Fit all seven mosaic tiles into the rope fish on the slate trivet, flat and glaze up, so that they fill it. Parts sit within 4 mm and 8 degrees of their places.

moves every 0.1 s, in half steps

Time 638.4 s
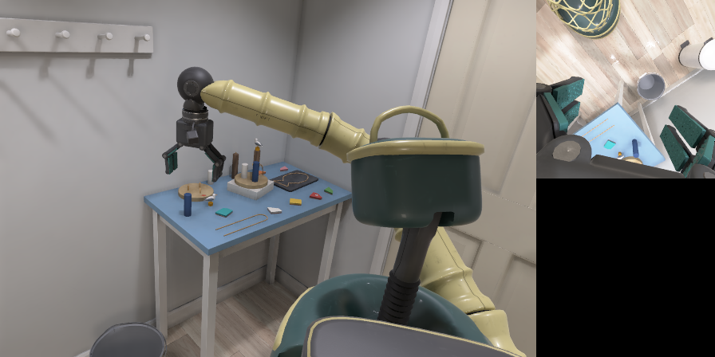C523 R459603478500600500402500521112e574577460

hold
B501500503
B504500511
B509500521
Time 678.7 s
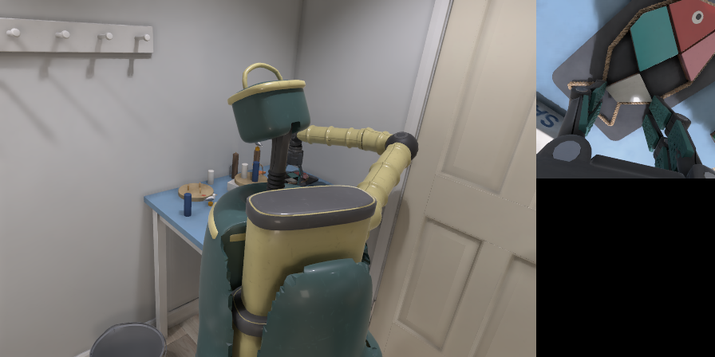C523 R543680660500600500599500489065e632603580

hold
R500500500500500500513
hold
R498498499
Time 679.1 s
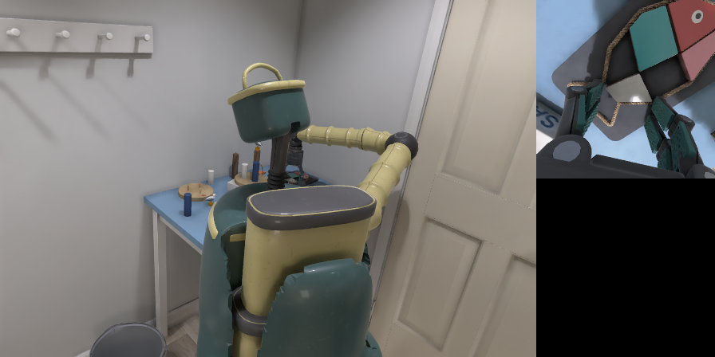C523 R543680660500600500599500488078e632603581

hold
hold
hold
R500490500501498498534
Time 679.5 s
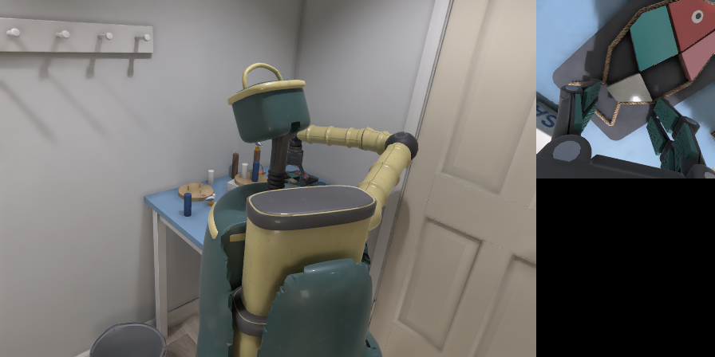C523 R543679660500600500599500488078e632603580

R495480503501496498500
R477474512500484500500
R459474526500468500500
R433484544500446500500
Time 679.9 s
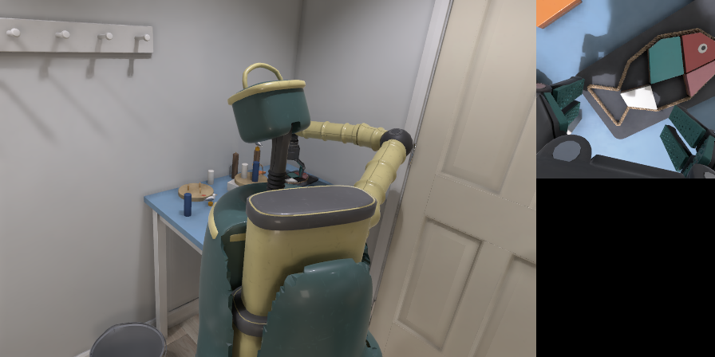C523 R537674664500600500600500507112e627601583

R411494559500428500500
R400506566501422498500e398514559
R404514564501424498500
R423526551502438501500
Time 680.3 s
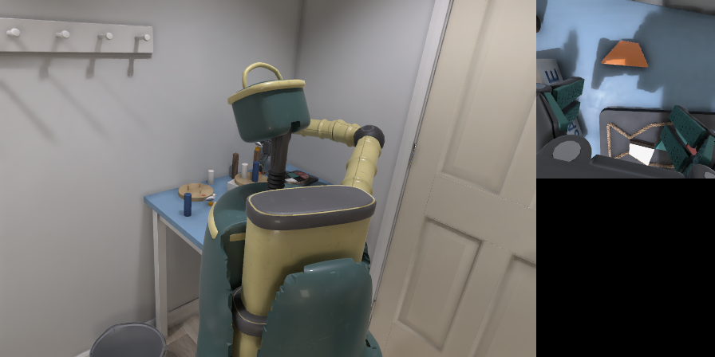C523 R516676678500600499580500560112e605603595

R445536535502456501500
R472532519503476500500
R489522507
hold
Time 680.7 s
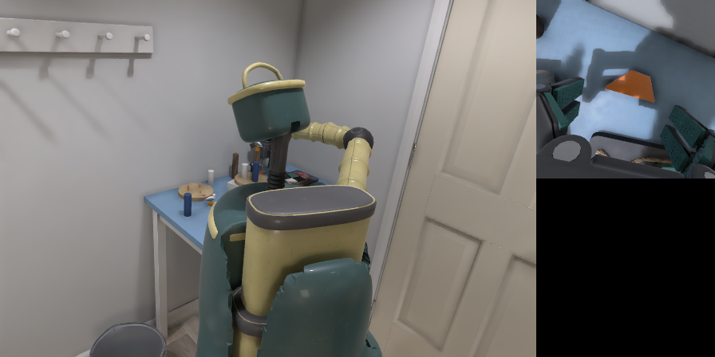C523 R511682682500600500569500572112e596607599

hold
hold
R500500500500500500460
R502502501500502500460
R500502500500502500460
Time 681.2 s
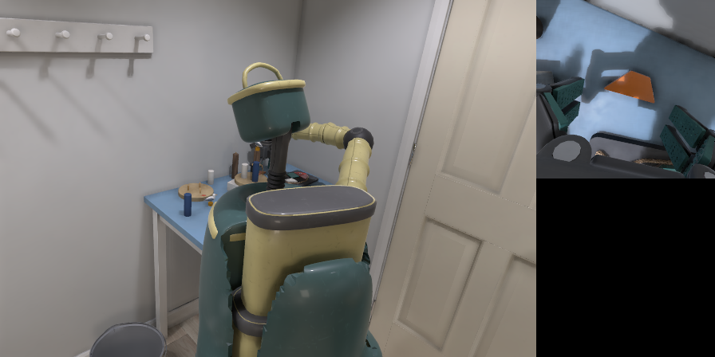C523 R511682682500600500570500572112e596607599

hold
hold
hold
R500498500500500500460
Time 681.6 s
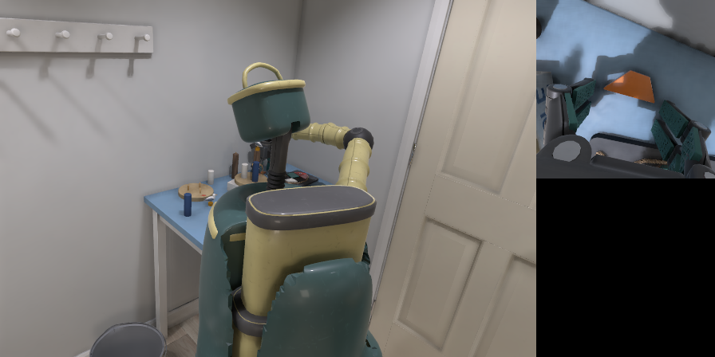C523 R511682682500600500570500571078e596607599

R500498500500500500482
hold
hold
R498490499
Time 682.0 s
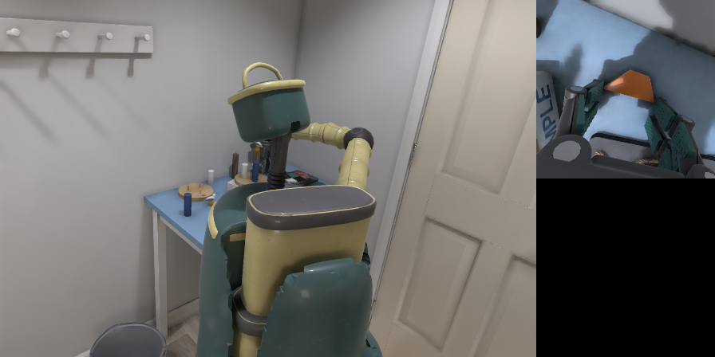C523 R511682682500600500570500571072e596607599

R500476497500502500500
R505460491500510500500
R510454482500524500500
R517464470500544500500
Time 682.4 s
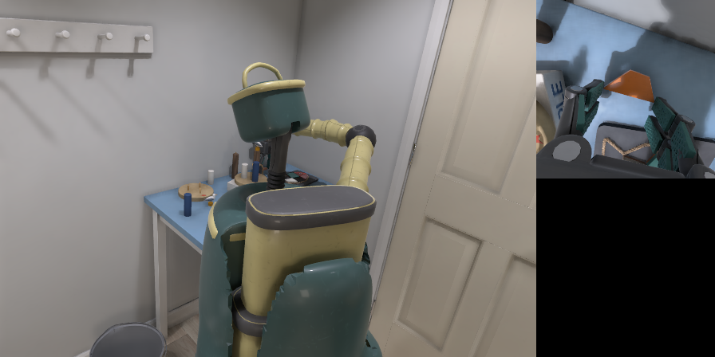C523 R512676681500600500574500567072e598604597

R526482459500562500500
R532494451499574502500
R534498445499582502500
R535498444499584502500
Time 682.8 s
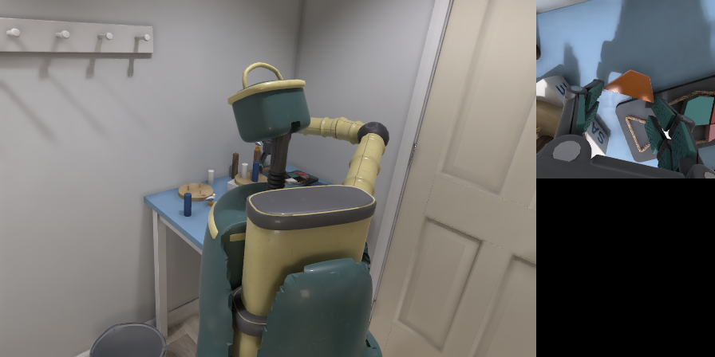C523 R519673670500600501599500515072e609598591

R535498444499584502500
R533500447497582500500e547488471
R530502450498576499500
R524506461498560499500
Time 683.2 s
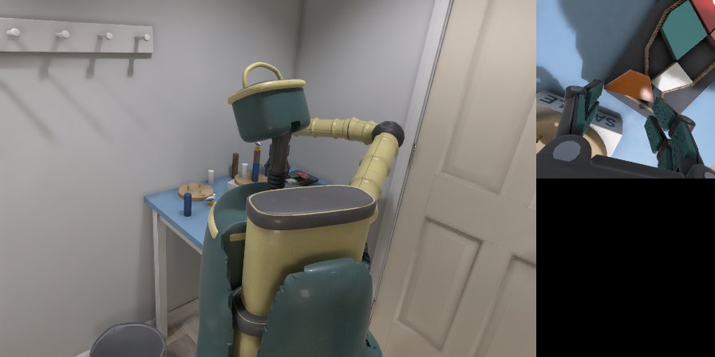C523 R526673658500600501589500454072e620595585

R516508471500542500500
R509508486500524500500
R504506495498510499500
hold
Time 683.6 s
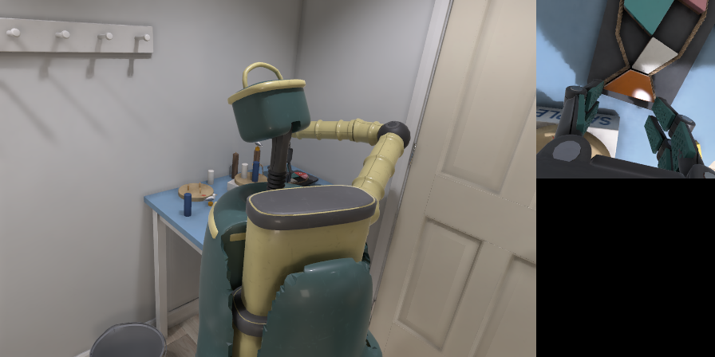C523 R529675654500600500577500436072e623594582

R498500499500500500500
hold
hold
R500504497500498500500
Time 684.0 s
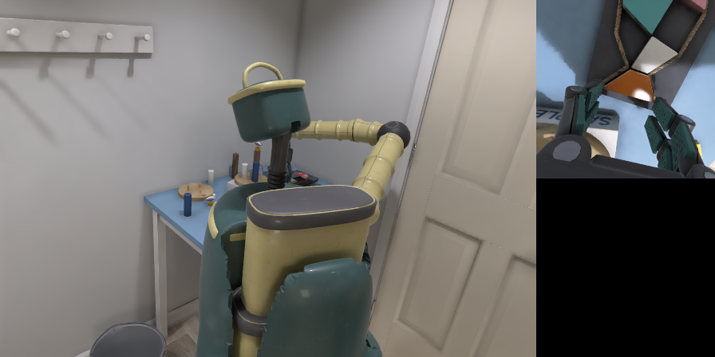C523 R529675654500600500577500436072e623594582

R501510496500496500500
R501516498
R500518500
R498516499
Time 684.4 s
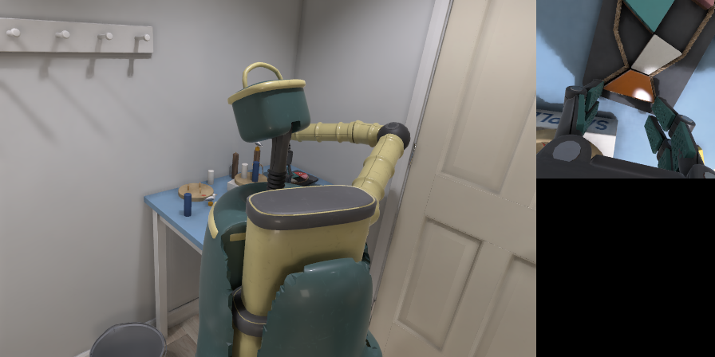C523 R529678654500600500578500437072e623596583

R498510499
hold
hold
R498500499500498500513
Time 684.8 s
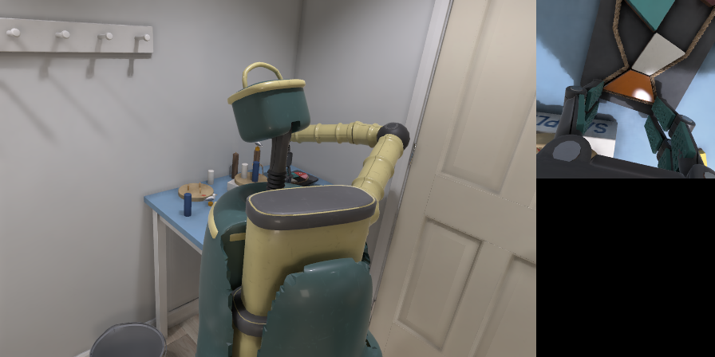C523 R529680654500600500578500437072e623596583

hold
hold
hold
hold
hold
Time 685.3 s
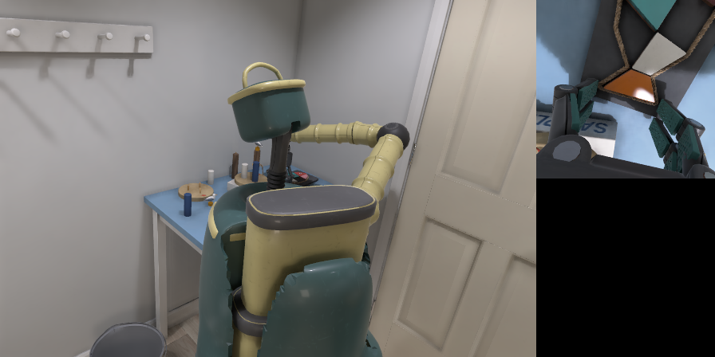C523 R529680654500600500578500438085e623596583

R505488497500500500506
R516478493500496500500
R543474479500484500500
R567476459500474500500
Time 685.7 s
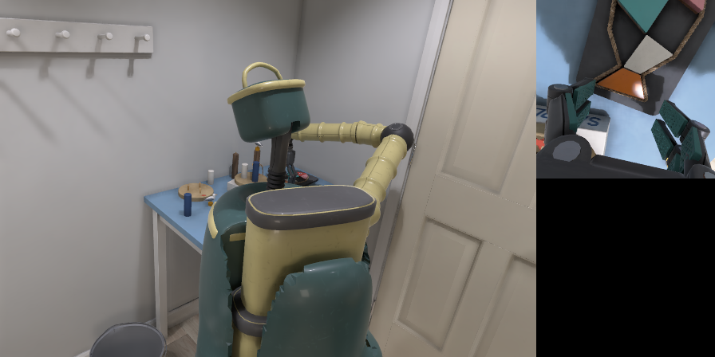C523 R532677652500600500580500440091e628596580

R571484432500464500500
R559494406500458500500e589536441
R531502389498454499500e577536447
R511508382498456499500e558532457
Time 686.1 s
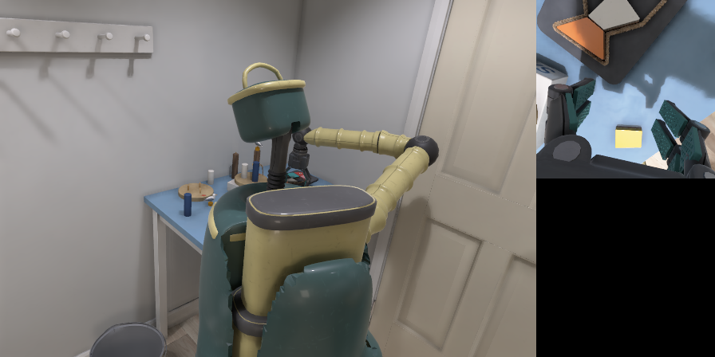C523 R546674632499600501595501470091e647603568

R498520398500464497500e541530472
R495530421498474499500e524522483
R497528453497486500500e512512492
R496518479e503506500
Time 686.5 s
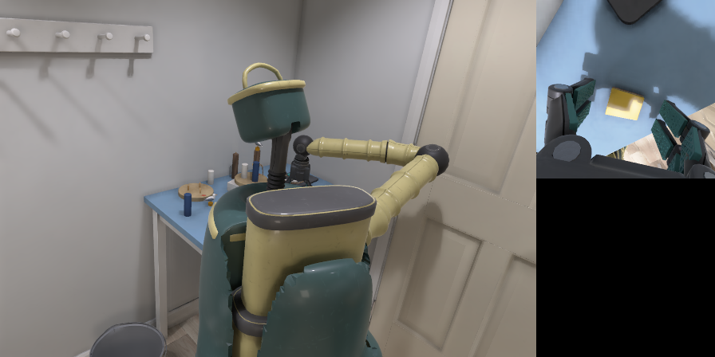C523 R546680615500600501600501490091e654608563

R498510493e497504503
R498504499498500499500
hold
hold
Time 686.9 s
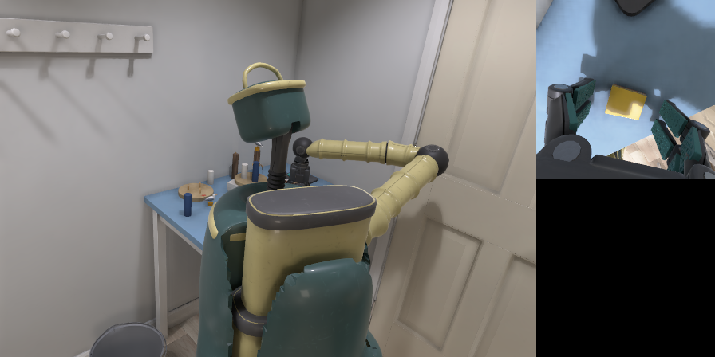C523 R546681614500600500600500490091e654608563

R498500499500500500460
R498502499500500500460
R500500500500500500460
R500500500500500500475
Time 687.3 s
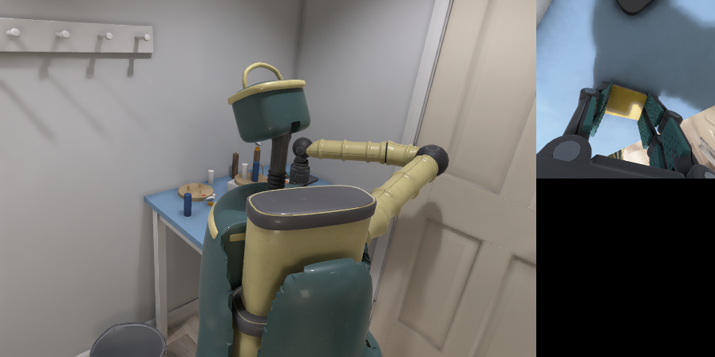C523 R546681614500600500600500490050e654608563

hold
hold
hold
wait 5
R500488500
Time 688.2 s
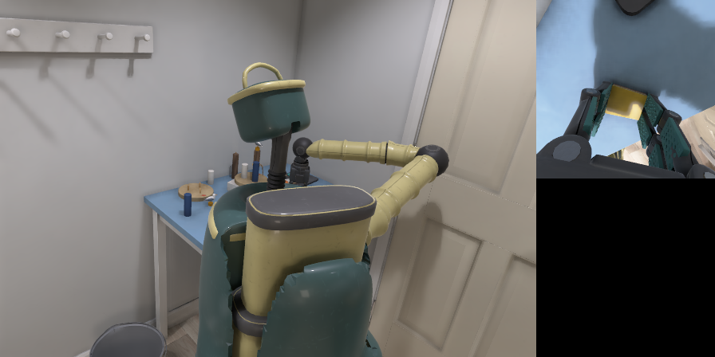C523 R546681614500600500600500490050e654608563

R499472504500498500500
R502458523500492500500
R506456546501482498500
R512470580501468498500
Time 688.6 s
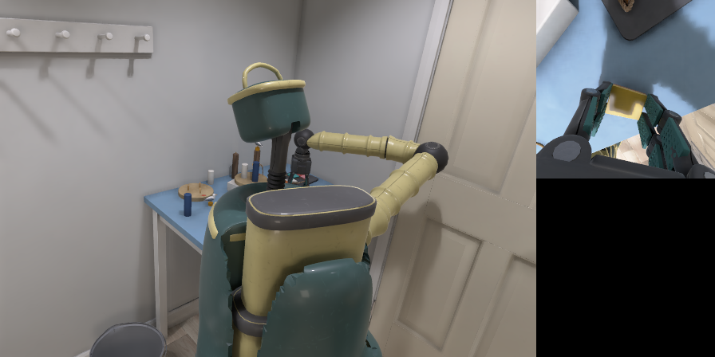C523 R547673622500600500600500501050e653605563

R515488608500458500500
R518498623500454500500
R519498629501450498500e456498541
R517498628503450500500e453504545
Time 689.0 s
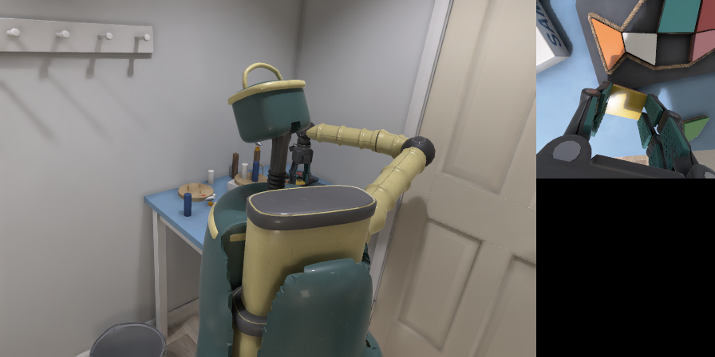C523 R551672650500600499593501537050e644604571

R518502623503452500500
R516506604504460498500
R511508576504470498500
R504508542503482500500
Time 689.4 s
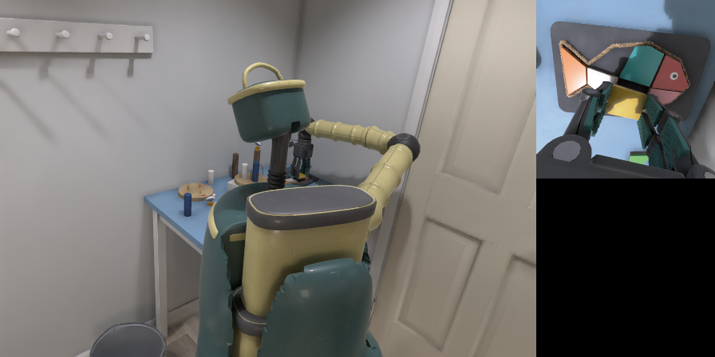C523 R554673669500600499580501559050e633604580

R502508517
hold
hold
hold
